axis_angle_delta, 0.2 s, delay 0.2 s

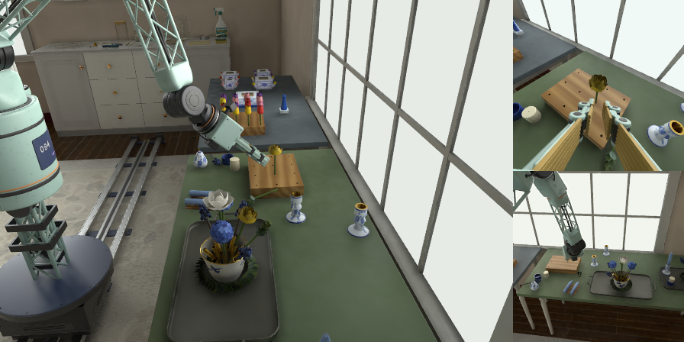R 907 -180 129, 61 36 -71, 50 -87 -1, 20. Base. Camera 849 -1296 689, 4 88 -48, 100 -6 -3

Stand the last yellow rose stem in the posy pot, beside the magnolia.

position: 1.2 1.7 -1.1; rotation: -0.60 -0.52 0.61 0.9
base: 0.0 0.0 0.0
